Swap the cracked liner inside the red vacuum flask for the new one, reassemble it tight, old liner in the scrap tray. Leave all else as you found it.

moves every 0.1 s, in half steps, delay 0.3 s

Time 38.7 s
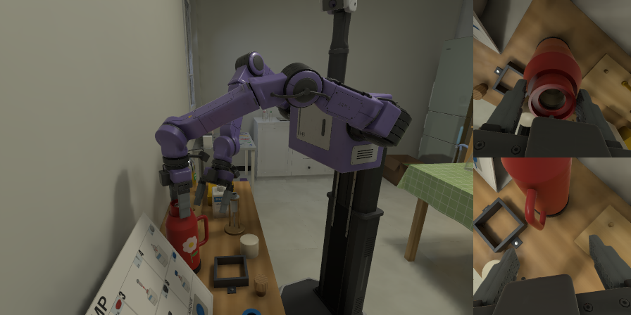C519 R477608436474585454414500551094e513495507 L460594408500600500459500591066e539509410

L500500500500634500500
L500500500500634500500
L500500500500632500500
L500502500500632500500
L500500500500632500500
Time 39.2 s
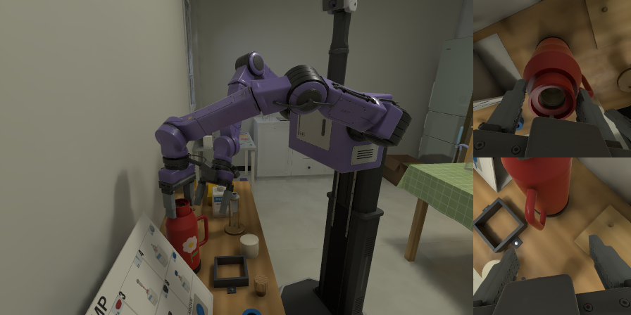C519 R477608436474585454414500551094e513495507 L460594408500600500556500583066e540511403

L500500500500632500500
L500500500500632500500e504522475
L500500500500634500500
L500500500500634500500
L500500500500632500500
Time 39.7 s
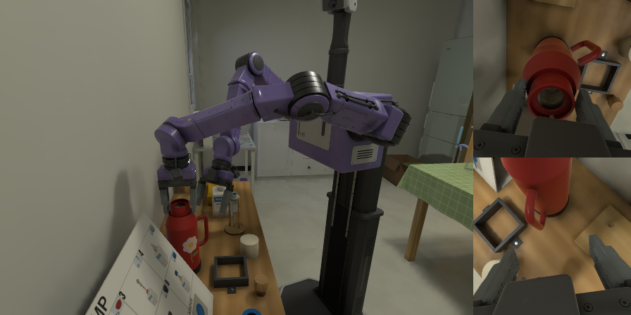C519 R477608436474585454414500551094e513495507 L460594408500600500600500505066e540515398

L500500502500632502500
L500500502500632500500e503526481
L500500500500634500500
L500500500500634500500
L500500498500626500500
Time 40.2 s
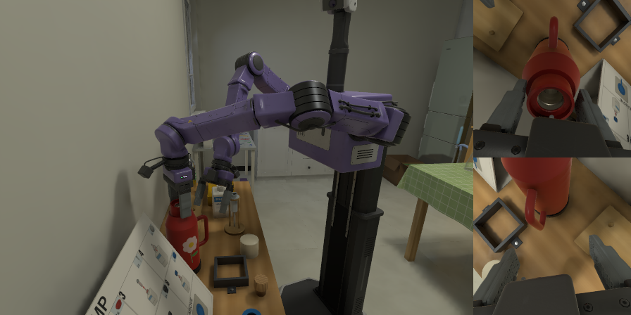C519 R477608436474585454414500551094e513495507 L460594408500600500557500418066e540520394

L500500500500586500500
L500500500500544500500
hold
hold
hold
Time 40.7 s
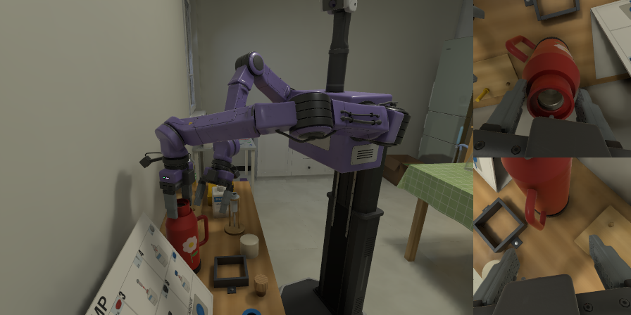C519 R477608436474585454414500551094e513495507 L460594408500600499466500406066e541524391

L500500500500498500477
hold
hold
hold
hold
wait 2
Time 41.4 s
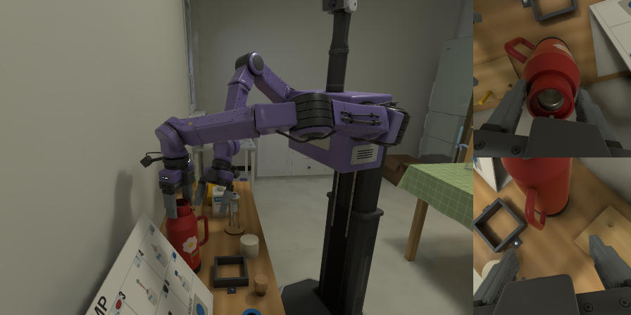C519 R477608436474585454414500551094e513495507 L460594408500600500461500408066e541525390

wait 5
L502502500
hold
hold
hold
L500506498502484500500
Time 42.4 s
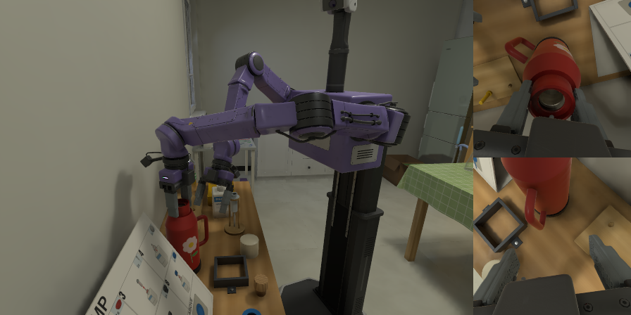C519 R477608436474585454414500551094e513495507 L460594408500600500461500408053e541525390

L498510498500464500500
L498510498500428500500
L498512498500400500500e497492509
L497510496500378500500e501488508
L497510496500370500500
L497510496500368500500
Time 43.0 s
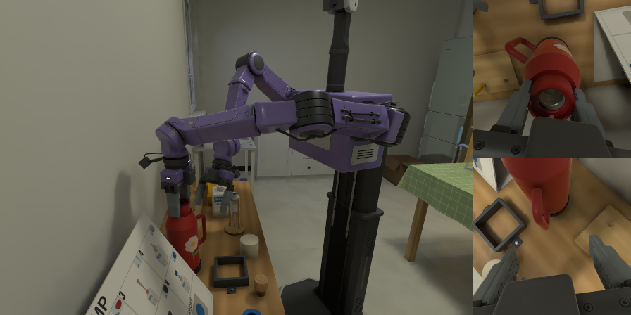C519 R477608436473585454414500551094e513495507 L460594408500600499479499402053e541524391

L498510498500370500500
L498510498500370500500
L498510498500370500500
L499510496498368500500e498484514
L499510496498368500500
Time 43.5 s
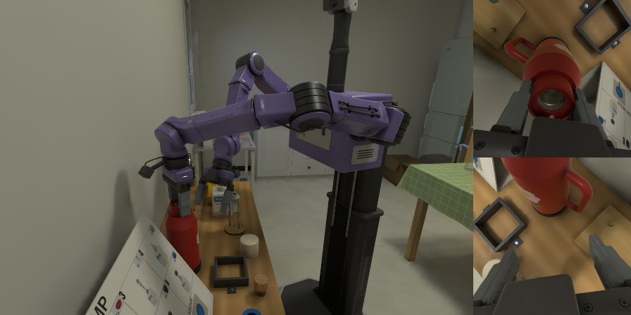C519 R477608436473585454414500551094e513495507 L460594408501600500561500420053e540520394

L499510496498368500500
L499510496498370500500
L499510496498370500500
L499510496498370500500
L499510496498368500500
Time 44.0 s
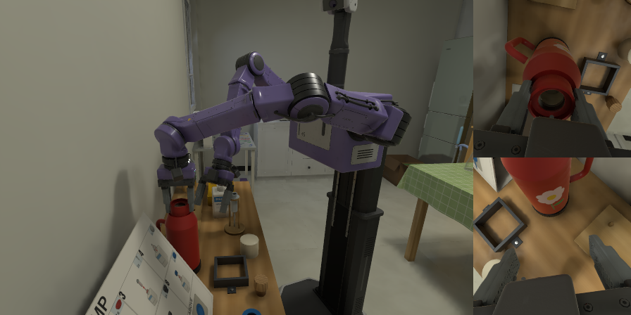C519 R477608436473585454414500551094e513495507 L460593408500600501598500518053e540516398

L499510496498368500500
L499510496498368498500e496492525
L499510496498370498500e498494523
L502510498498370498500
L502510498498370498500
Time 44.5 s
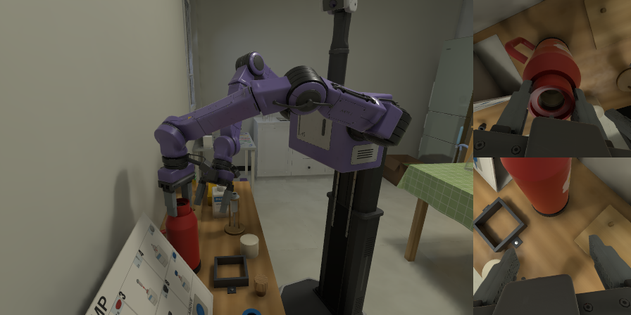C519 R477608436473585454414500551094e513495507 L460593408500600501548499588053e539512404

L502510498498368498500
L502510498500368498500
L502510498500368498500
L500510498500370498500
L500510500500370498500
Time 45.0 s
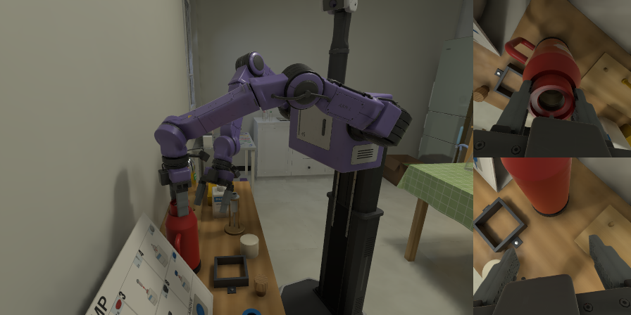C519 R477608436474585454414500551094e513495507 L460593408500600500444499583053e539509409

L502510500500376498500
L502502500500412498500
L502494502500454498500
L502482502
L502472500
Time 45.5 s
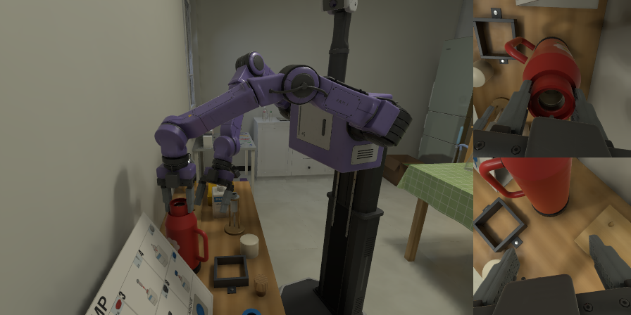C519 R477608436473585454414500551094e513495507 L460593408499600500400499499053e538508416

L502474502
hold
L500494502
hold
hold
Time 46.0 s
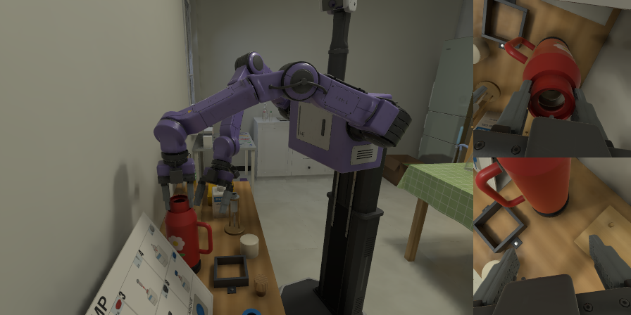C519 R477608436474585454414500551094e513495507 L460590408500600500402500479053e539506417

L500464500
L502426500
L502390500
L502378502
L500370500
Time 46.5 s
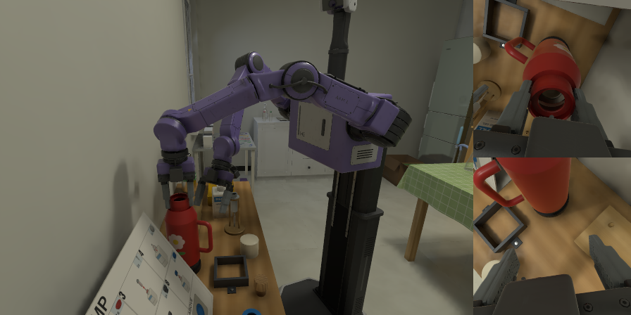C519 R476608436474585454414500551094e513495507 L460589408501600500402501479053e539506417

L500368500
L500366500
L502370498500502500500
L510380488500508500500
R500498498500502502500 L522396476500516500500
